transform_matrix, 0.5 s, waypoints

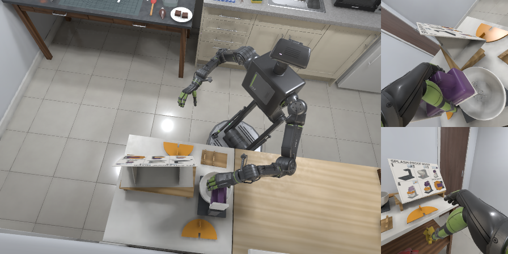R 441 -226 970, 42 60 -67, 89 -14 44, 92, tips 15 -7 124, 21 100 126, 4 100 125, -12 101 122, -28 100 104. L 607 305 1039, 16 14 -98, -76 65 -3, 92, tips 15 7 124, 21 -101 126, 4 -100 125, -12 -101 122, -28 -101 104. Base. Camera 986 424 2295, -31 -34 -89, -83 55 8
right matrix: -0.171 0.889 0.424 0.441 0.785 -0.138 0.605 -0.226 0.596 0.436 -0.674 0.970; gripper: 0.092; thumb: 0.015 -0.007 0.124; index: 0.021 0.100 0.126; middle: 0.004 0.100 0.125; ring: -0.012 0.101 0.122; little: -0.028 0.100 0.104
left matrix: -0.626 -0.763 0.158 0.607 -0.751 0.645 0.143 0.305 -0.211 -0.029 -0.977 1.039; gripper: 0.092; thumb: 0.015 0.007 0.124; index: 0.021 -0.101 0.126; middle: 0.004 -0.100 0.125; ring: -0.012 -0.101 0.122; little: -0.028 -0.101 0.104
base: 0.000 0.000 0.000

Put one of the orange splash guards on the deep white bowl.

right matrix: -0.171 0.889 0.424 0.441 0.785 -0.138 0.604 -0.226 0.596 0.436 -0.674 0.970; little: -0.028 0.100 0.105
left matrix: -0.637 -0.738 0.224 0.585 -0.743 0.665 0.075 0.289 -0.204 -0.119 -0.972 1.107; gripper: 0.093; index: 0.021 -0.101 0.125; middle: 0.004 -0.101 0.125
